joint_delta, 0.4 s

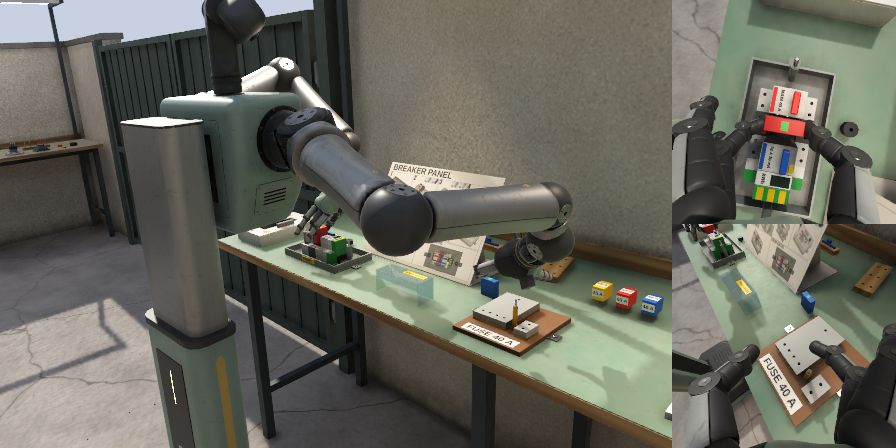R joints 112 119 -117 104 -63 38 118, 353 -480 149, 47 67 -58, 82 -58 -1, 58, tips 0 -38 145, 23 103 129, 0 37 146, -23 103 129. L joints 112 6 -136 106 -71 14 2, 461 197 90, -4 47 -88, 100 5 -1, 37, tips 0 29 144, 23 -80 145, 0 -26 146, -23 -78 145. Torso joints 794. Base. Camera -606 -1028 603, 65 70 -29, 72 -69 -6

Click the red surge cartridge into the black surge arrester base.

R500500500500500500500501t500499500i500501500m500500500r500500500 L486497492488502495494485t500468487i500499500m500546475r500500500 B500500500
